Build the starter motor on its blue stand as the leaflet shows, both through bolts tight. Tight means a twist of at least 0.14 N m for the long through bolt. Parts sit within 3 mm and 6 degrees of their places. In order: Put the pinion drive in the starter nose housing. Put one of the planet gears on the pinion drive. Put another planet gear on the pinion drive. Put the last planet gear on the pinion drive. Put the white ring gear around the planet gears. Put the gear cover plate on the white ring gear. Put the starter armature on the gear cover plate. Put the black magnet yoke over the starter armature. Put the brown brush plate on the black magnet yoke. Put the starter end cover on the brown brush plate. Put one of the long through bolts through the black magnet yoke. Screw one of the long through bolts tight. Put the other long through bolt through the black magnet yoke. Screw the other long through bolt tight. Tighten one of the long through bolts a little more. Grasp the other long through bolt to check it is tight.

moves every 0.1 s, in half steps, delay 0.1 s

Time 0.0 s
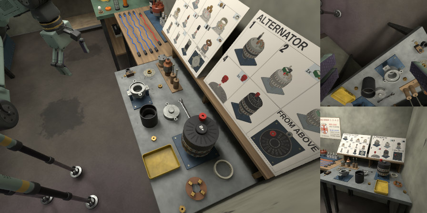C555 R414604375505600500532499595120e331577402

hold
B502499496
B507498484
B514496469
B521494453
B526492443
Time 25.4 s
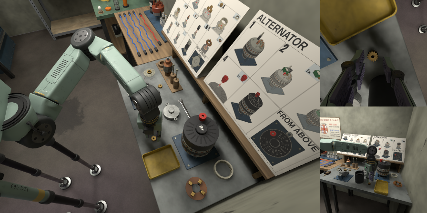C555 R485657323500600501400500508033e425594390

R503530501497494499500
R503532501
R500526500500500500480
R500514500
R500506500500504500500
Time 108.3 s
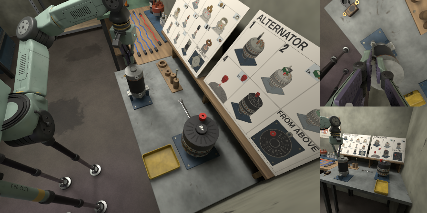C555 R461616394500600500595500469006e376585396

R499502498500612500500e503512505
R500502500500596500510e500500500
R500502500500520500500
R500500500500438500500e488462482
R501500502498394501500e489466483
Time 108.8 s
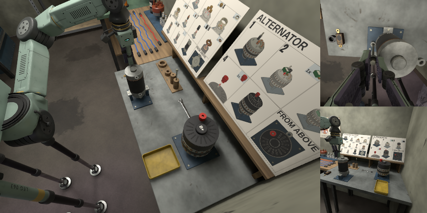C555 R461616393500600500547500412013e375585396

R500498500500388500500e496484493
R500500500500384500500e501502502
R500500500500386500500e501504502
R501500502500386500500e501504502
R499500503500388500500e499496498
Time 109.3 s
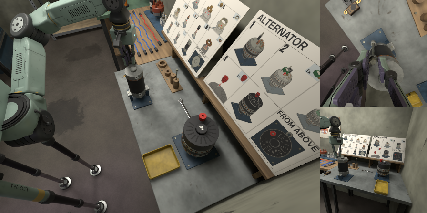C555 R461616394500600500600500493016e374581394

R498500501500386500500e499498498
R498500501500386500500e500500500
R500500500500388500500e498502501
R500500500498388501500e501504502
R500500500498388501500e499498498
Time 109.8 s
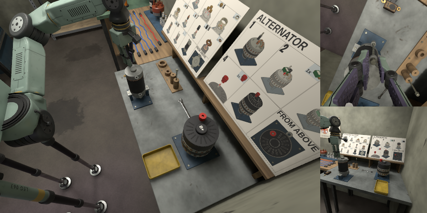C555 R461616394500600500556500583016e374581394

R500500500500386500500e497498499
R497500499500388500500e497500499
R497500499500388500500e498504501
R500500500500384500500e501502502
R502500499500388500500e501500502
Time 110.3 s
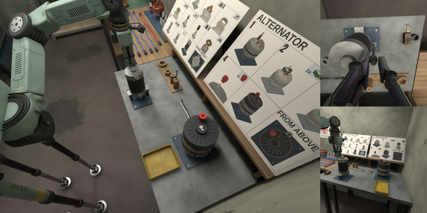C555 R460616394500600499457501590016e373581394

R500500500498386501500e501496497
R500500500498386501500e501496497
R499500498501388502500e501502502
R499500498501388502500e501502502
R500500500500386500500e501504502
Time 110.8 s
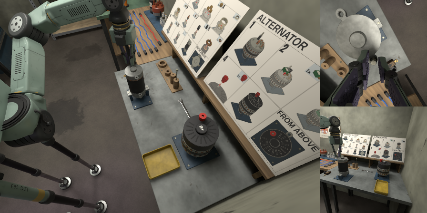C555 R460616394500600500400500510016e374581394

R500500500500386500500e500500500
R502500499500386500500e499496498
R500500500500394500500e500500500
R500500500498432501500
R500500500498474501500
